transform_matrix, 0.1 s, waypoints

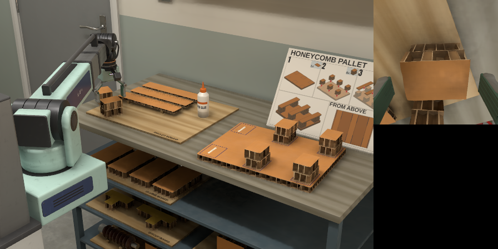R 594 324 71, 0 0 -100, -94 34 0, 96. Camera -731 -1151 843, 70 58 -41, 63 -78 -2
matrix: -0.338 -0.941 -0.001 0.594 -0.941 0.338 -0.002 0.324 0.002 0.000 -1.000 0.071; gripper: 0.096

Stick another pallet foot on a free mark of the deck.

matrix: -0.342 -0.940 0.004 0.594 -0.940 0.342 0.000 0.324 -0.001 -0.004 -1.000 0.051
